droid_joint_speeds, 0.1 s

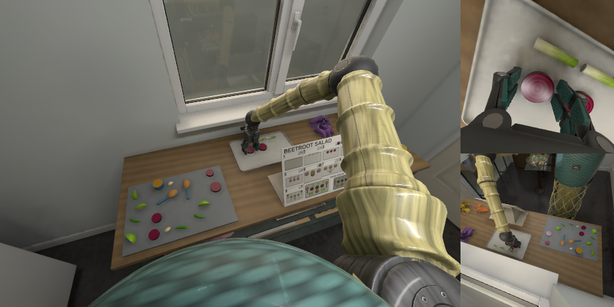R joints 103 33 32 81 -64 -44 20, 823 -335 21, -1 0 -100, 19 -98 0, 68. Torso joints 829. Base. Head -15 48. Camera 127 -21 816, 65 -17 -74, -26 -97 0

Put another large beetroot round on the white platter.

[0.05, 0.01, -0.01, 0.03, 0.01, -0.02, -0.01, 0.40, 0.001, 0.000, 0.000, 0.00, 0.00, 0.00]
